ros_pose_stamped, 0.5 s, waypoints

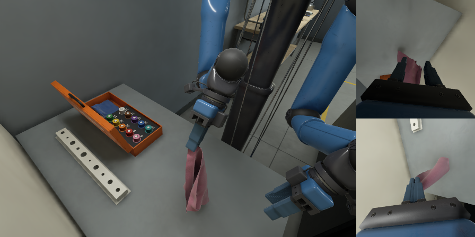R 517 25 333, 55 0 -83, -83 1 -55, 2. L 486 258 257, 39 -36 -85, 92 11 37, 46. Base. Camera 774 164 701, -58 -44 -69, -63 77 4
right_pose: {position: {x: 0.5172, y: 0.0248, z: 0.3325}, orientation: {x: -0.675, y: 0.680, z: -0.204, w: 0.203}}
right_gripper: {position: 0.0018}
left_pose: {position: {x: 0.4862, y: 0.2576, z: 0.2570}, orientation: {x: 0.667, y: 0.693, z: 0.006, w: 0.273}}
left_gripper: {position: 0.0461}
base: {forward: 0.0000, left: 0.0000, turn_left: 0.000}

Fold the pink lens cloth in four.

right_pose: {position: {x: 0.5188, y: 0.0211, z: 0.3558}, orientation: {x: -0.666, y: 0.670, z: -0.233, w: 0.229}}
right_gripper: {position: 0.0000}
left_pose: {position: {x: 0.4806, y: 0.2538, z: 0.2277}, orientation: {x: 0.597, y: 0.733, z: -0.092, w: 0.314}}
left_gripper: {position: 0.0501}
base: {forward: 0.0000, left: 0.0001, turn_left: 0.000}
